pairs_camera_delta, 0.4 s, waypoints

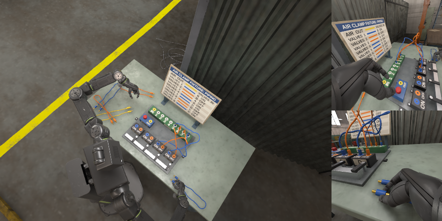R 66 538 1588, -61 -16 78, 65 -66 37, 3, tips 13 27 105, 13 49 106, 5 37 58, -8 34 52, -17 33 47. L -225 -97 1535, 2 86 52, -98 12 -16, 14, tips 12 -21 104, 13 -58 105, 5 -36 62, -9 -34 55, -18 -33 50. Base. Camera 1652, 10 -42 -90

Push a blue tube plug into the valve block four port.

R: position x=+0 y=-1 z=-3 rotation rx=+0.0 ry=+0.1 rz=+0.9 grip=-3 thumb thumb_x=+0 thumb_y=+15 thumb_z=-5 index index_x=+2 index_y=-14 index_z=-6 middle middle_x=+0 middle_y=+0 middle_z=-3 ring ring_x=+0 ring_y=+0 ring_z=-2 little little_x=+0 little_y=+0 little_z=-3 | L: position x=+0 y=+0 z=+0 rotation rx=+0.7 ry=-0.1 rz=+0.1 thumb thumb_x=+0 thumb_y=+0 thumb_z=+0 index index_x=+0 index_y=+0 index_z=+0 middle middle_x=+0 middle_y=+1 middle_z=-1 ring ring_x=+0 ring_y=+0 ring_z=-1 little little_x=+0 little_y=+0 little_z=+0 | base forward=+0 left=+0 turn_left=+0.0
